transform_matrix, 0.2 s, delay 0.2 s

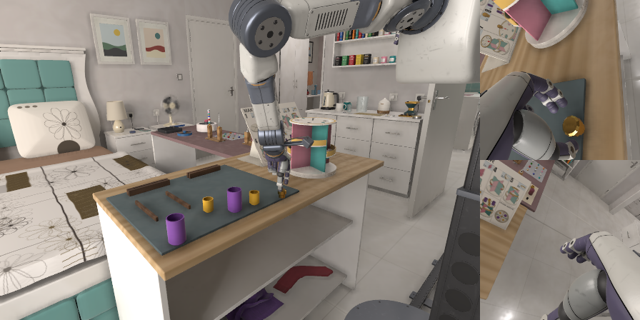R 370 -390 542, 0 0 -100, 100 0 0, 96, tips 15 -12 123, 21 106 124, 4 106 125, -13 107 122, -28 104 102. L 337 323 57, 0 0 -100, -64 76 0, 46, tips 15 -16 124, 24 -77 125, 6 -77 125, -10 -40 66, -21 -39 59. Base. Camera -324 876 403, 82 -49 -29, -51 -86 -3
right matrix: -0.001 1.000 0.000 0.370 1.000 0.001 0.000 -0.390 0.000 0.000 -1.000 0.542; gripper: 0.096; thumb: 0.015 -0.012 0.123; index: 0.021 0.106 0.124; middle: 0.004 0.106 0.125; ring: -0.013 0.107 0.122; little: -0.028 0.104 0.102
left matrix: -0.765 -0.644 0.001 0.337 -0.644 0.765 -0.001 0.323 0.000 -0.002 -1.000 0.057; gripper: 0.046; thumb: 0.015 -0.016 0.124; index: 0.024 -0.077 0.125; middle: 0.006 -0.077 0.125; ring: -0.010 -0.040 0.066; little: -0.021 -0.039 0.059
base: 0.000 0.000 0.000

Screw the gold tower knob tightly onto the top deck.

left matrix: -0.765 -0.644 0.002 0.338 -0.644 0.765 0.000 0.324 -0.002 -0.002 -1.000 0.036; index: 0.024 -0.078 0.125; little: -0.021 -0.039 0.058
